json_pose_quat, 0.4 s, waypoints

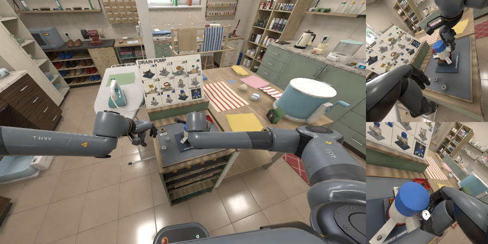R 531 -145 104, 0 1 -100, 77 -64 0, 26, tips 17 26 123, 26 69 125, 6 69 124, -14 43 57. L 484 110 162, 0 0 -100, -83 55 0, 42, tips 17 -17 123, 26 -76 124, 6 -76 124, -13 -40 67. Base. Head -6 46. Camera 131 -9 620, 70 -8 -71, -11 -99 0
{"right": {"position": [0.531, -0.145, 0.104], "rotation": [0.002, -0.905, -0.425, -0.003], "gripper": 0.026, "thumb": [0.017, 0.026, 0.123], "index": [0.026, 0.069, 0.125], "middle": [0.006, 0.069, 0.124], "ring": [-0.014, 0.043, 0.057]}, "left": {"position": [0.484, 0.110, 0.162], "rotation": [0.001, 0.474, -0.881, 0.000], "gripper": 0.042, "thumb": [0.017, -0.017, 0.123], "index": [0.026, -0.076, 0.124], "middle": [0.006, -0.076, 0.124], "ring": [-0.013, -0.040, 0.067]}, "base": [0.000, 0.000, 0.000], "head": [-0.111, 0.794]}

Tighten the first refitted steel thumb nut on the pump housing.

{"right": {"position": [0.527, -0.152, 0.104], "rotation": [0.002, -0.888, -0.460, -0.003], "gripper": 0.030, "thumb": [0.017, 0.024, 0.123], "index": [0.026, 0.070, 0.125], "middle": [0.006, 0.070, 0.125], "ring": [-0.013, 0.041, 0.065]}, "left": {"position": [0.485, 0.110, 0.162], "thumb": [0.016, -0.017, 0.123], "middle": [0.006, -0.076, 0.125], "ring": [-0.013, -0.040, 0.066]}, "base": [0.000, 0.000, 0.001], "head": [-0.113, 0.794]}
